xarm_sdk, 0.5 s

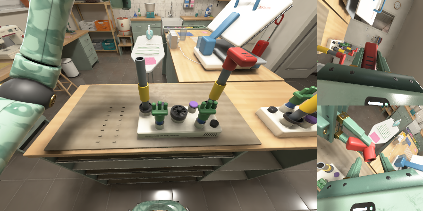R 571 -53 464, 74 27 -61, 66 -43 61, 53. L 589 -7 453, 32 -94 -7, 16 -2 99, 36. Base. Camera 165 -2 429, 69 -2 -72, -3 -100 0
right.set_servo_cartesian([570.9, -52.6, 464.1, 134.8, -29.9, 83.8])
right.set_gripper_position(409)
left.set_servo_cartesian([589.2, -7.1, 452.6, 94.0, 8.1, 19.4])
left.set_gripper_position(280)
base.move(0.0, 0.0, 0.0)

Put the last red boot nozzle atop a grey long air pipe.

right.set_servo_cartesian([548.5, -60.2, 511.4, 134.8, -29.9, 83.8])
left.set_servo_cartesian([571.6, -2.8, 441.8, 100.8, 1.7, 22.3])
left.set_gripper_position(234)
base.move(-0.1, 0.1, 0.0)
